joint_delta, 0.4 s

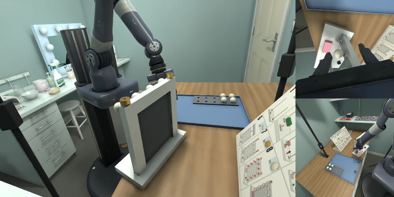R joints -14 33 113 -44 21 -81, 469 47 160, 37 -16 -91, 68 72 15, 72. Torso joints 580. Base. Camera 843 -413 454, -66 62 -43, 72 68 -12

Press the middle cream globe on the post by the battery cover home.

R427552411488697651508 B500500500
